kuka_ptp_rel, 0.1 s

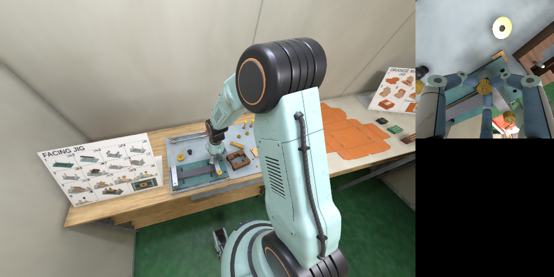R joints -8 30 118 -3 25 164, 413 63 69, 1 0 -100, -89 -46 -1, 24, tips 0 -21 132, 16 9 132, -14 14 132. Torso joints 290. Base. Camera 44 192 734, 59 -15 -79, -24 -97 0

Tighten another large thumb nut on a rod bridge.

GRIP(27.0)
SET_thumb({thumb_x 0.0, thumb_y 0.9, thumb_z 0.0})
